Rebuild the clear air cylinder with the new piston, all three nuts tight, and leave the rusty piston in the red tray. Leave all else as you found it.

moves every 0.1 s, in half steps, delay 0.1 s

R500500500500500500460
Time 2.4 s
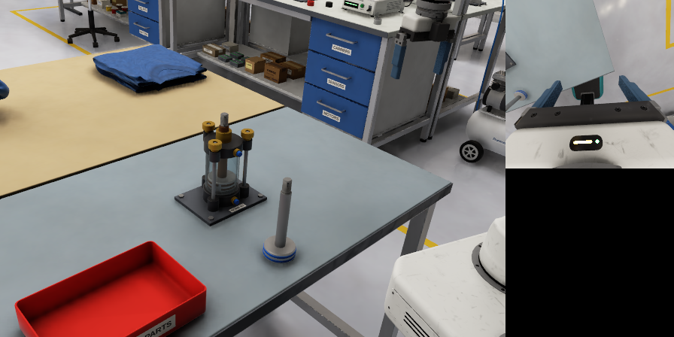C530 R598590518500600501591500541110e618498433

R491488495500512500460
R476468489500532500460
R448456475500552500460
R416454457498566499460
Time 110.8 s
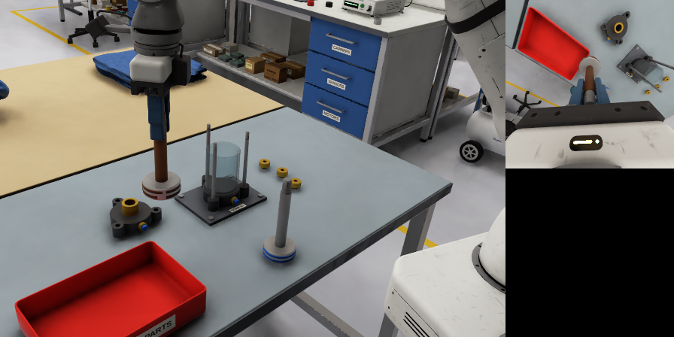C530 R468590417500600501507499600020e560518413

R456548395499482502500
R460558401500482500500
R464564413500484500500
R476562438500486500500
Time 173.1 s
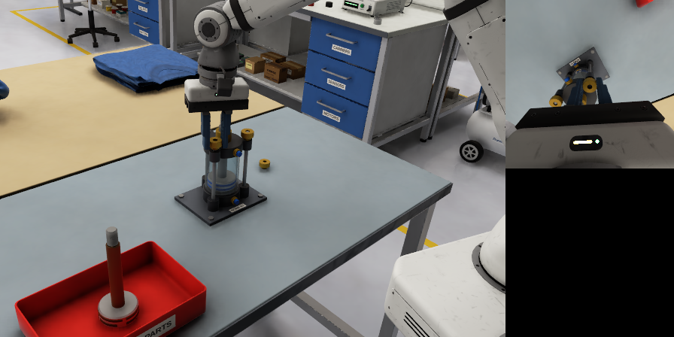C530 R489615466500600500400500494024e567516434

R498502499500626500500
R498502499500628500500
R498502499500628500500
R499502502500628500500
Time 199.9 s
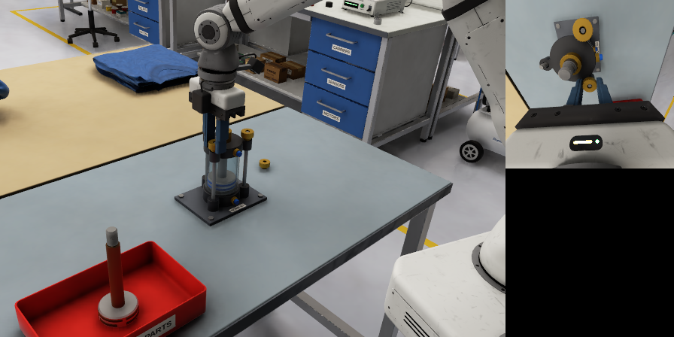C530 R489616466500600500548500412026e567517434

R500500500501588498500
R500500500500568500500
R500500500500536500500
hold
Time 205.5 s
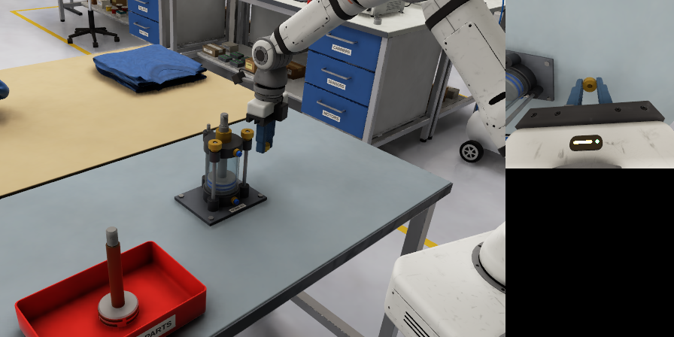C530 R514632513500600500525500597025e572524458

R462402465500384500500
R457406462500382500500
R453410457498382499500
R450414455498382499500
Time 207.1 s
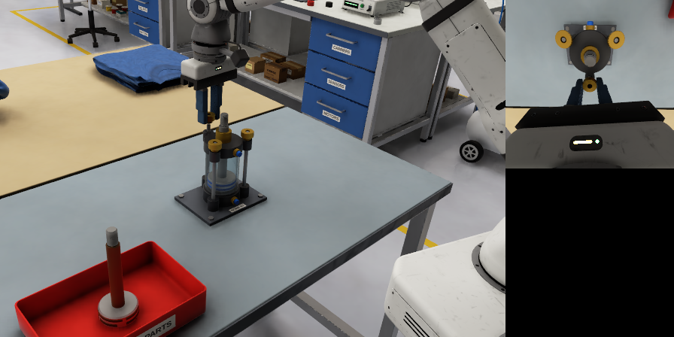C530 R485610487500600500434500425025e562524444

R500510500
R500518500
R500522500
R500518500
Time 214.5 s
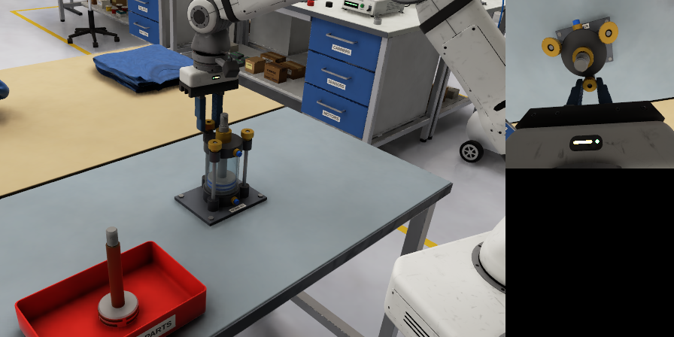C530 R485615487500600500408500461025e561525445

R501500498500628500500
R501500498500628500500
R500500500500628500500
R498500499500626500500
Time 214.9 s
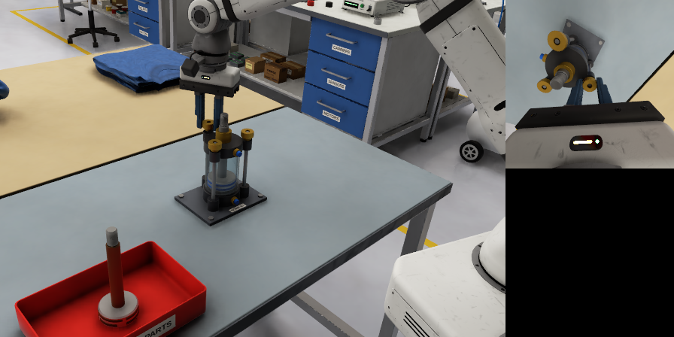C530 R485615487500600500412500548025e562525445

R498500499500626500500
R498500499500626500500
R498500499500626500500
R498500499500626500500
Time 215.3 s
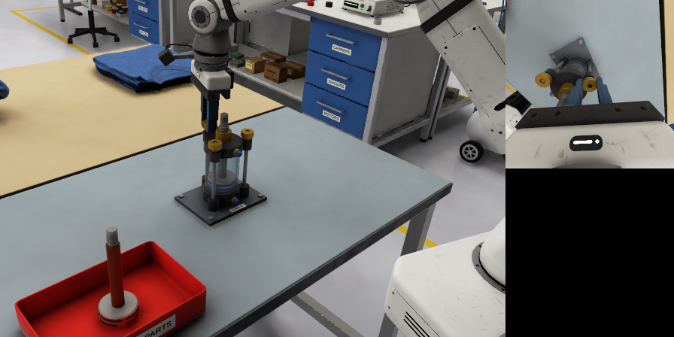C530 R485615487499600500483500599025e562525445

R498500499500626500500
R497500501500626500500
R499500502500626500500
R499500502500626500500
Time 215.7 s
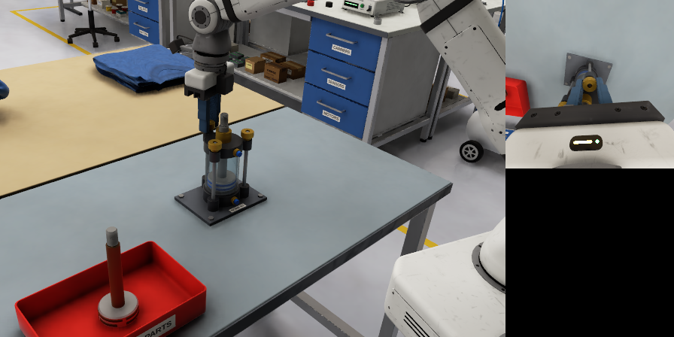C530 R485615487499600500567500575025e562524444

R499500502500626500500
R499500502500626500500
R499500502500626500500
R499500502500628500500
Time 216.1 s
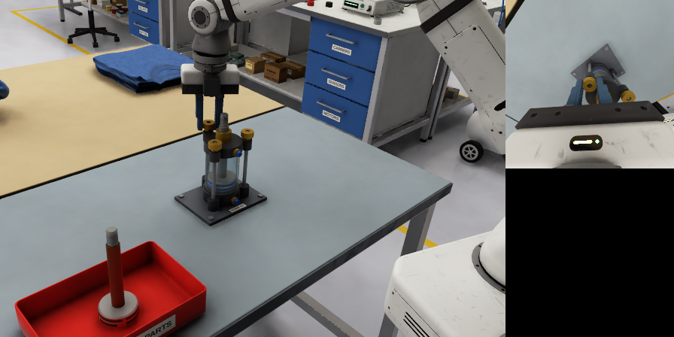C530 R485615487499600500600501494025e562525444

R501500503500628500500
R501500503500626500500
R502500501500626500500
R502500501500618500500
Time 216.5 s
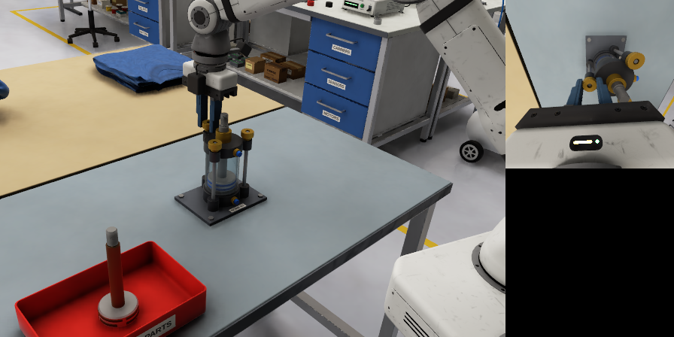C530 R485615487499600500557501418025e561525444

R502500501500576500500
R502500501500530500500
hold
hold
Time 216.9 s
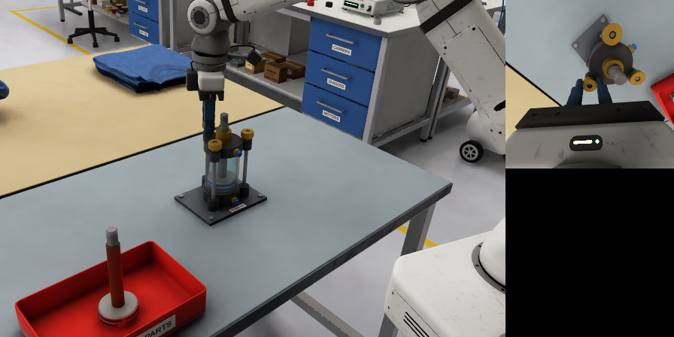C530 R485615487499600500516500401025e561525444

R502500501500500500510
R502500501500500500507
hold
hold
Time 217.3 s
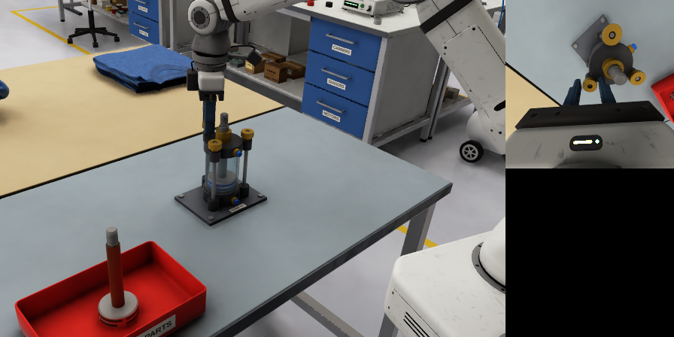C530 R485615487500600500515500401035e561525445

R500498500500490500500
R500498500500450500500
R500498500500404500500
R501500498500380500500
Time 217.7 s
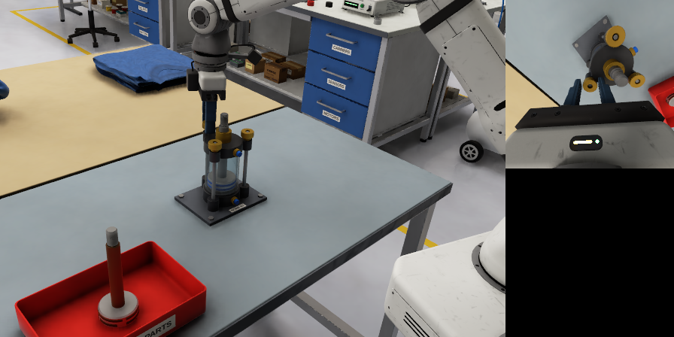C530 R485615487500600500538501407032e562525445

R501500498498374499500
R500500500498374499500
R500500500500374500500
R500500500500374500500
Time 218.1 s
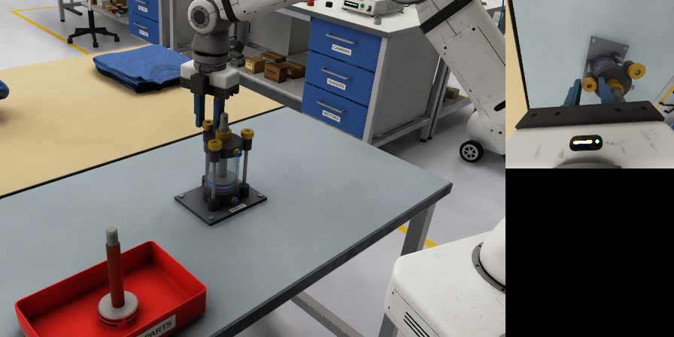C530 R485615487500600500596500471032e561525445

R500498500500374500500
R500500500500374500500
R500500500500374500500
R501498498500374500500
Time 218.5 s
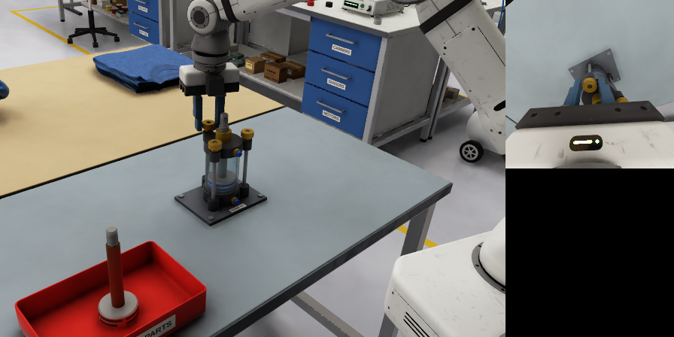C530 R485615487500600500582500557032e561525445

R500500500500374500500
R500500500500374500500
R500500500500374500500
R500498500500374500500
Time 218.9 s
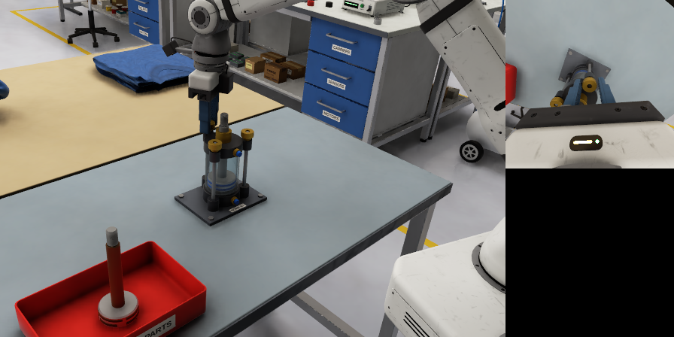C530 R485615487500600500506500600032e561525445

R500498500500374500500
R500500500500374500500
R500500500500374500500
R500500500500374500500
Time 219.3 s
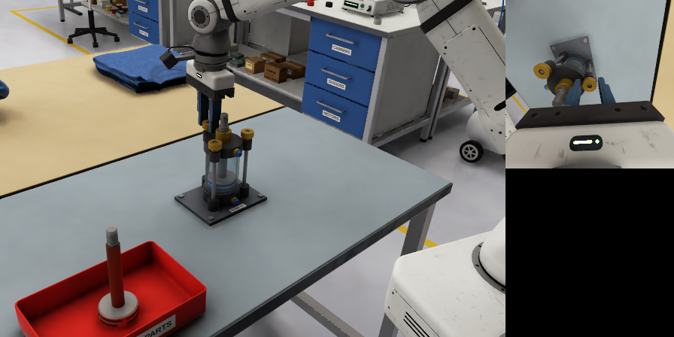C530 R485615487500600500418500558032e561525445

R500500500500374500500
R501500498500374500500
R500500500500374500500
R500498500500374500500
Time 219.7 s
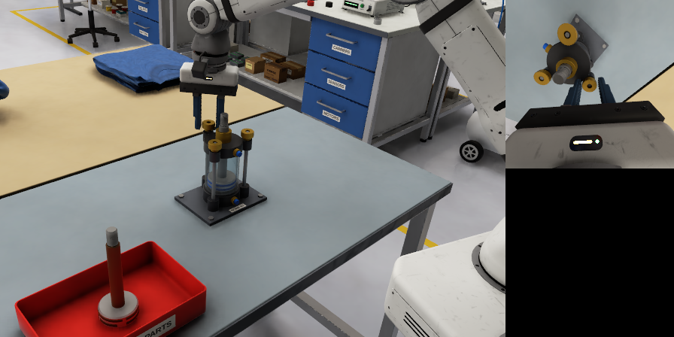C530 R485615487500600500401500483032e561525445

R500498500500382500468
R501500498500424500500
hold
R500500500
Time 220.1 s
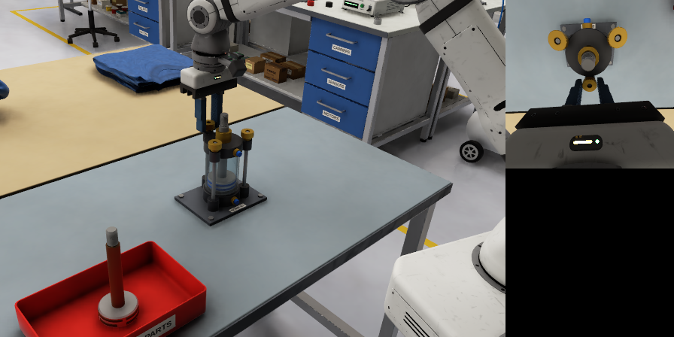C530 R485615487500600500433500425025e561525445

R500500500500508500500
R500500500500550500500
R500500500500596500500
R500500500500620500500
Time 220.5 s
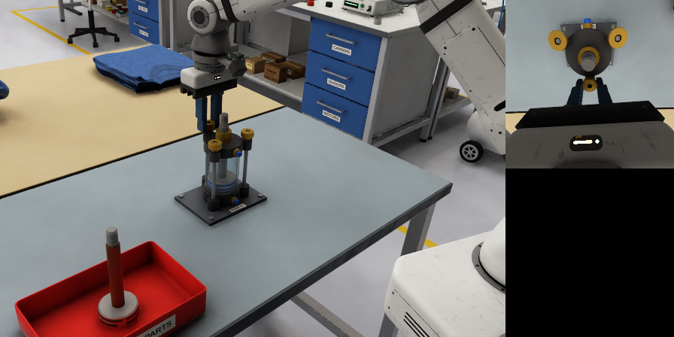C530 R485615487500600500418500442025e561525445

R500500500500626500500
R500500500500626500500
R500500500500626500500
R500500500500626500500
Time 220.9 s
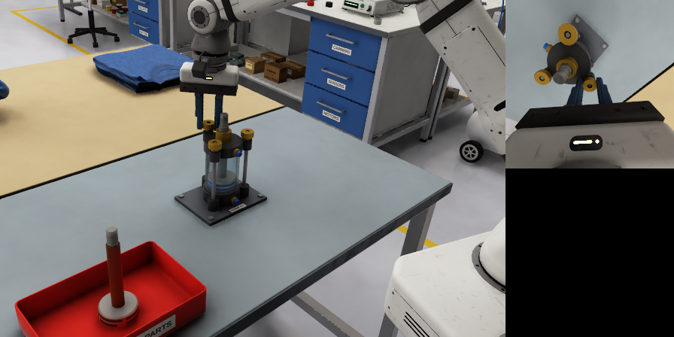C530 R485615487500600500404500527025e561525445

R500500500500626500500
R500500500500626500500
R500500500501626498500
R500500500501626498500
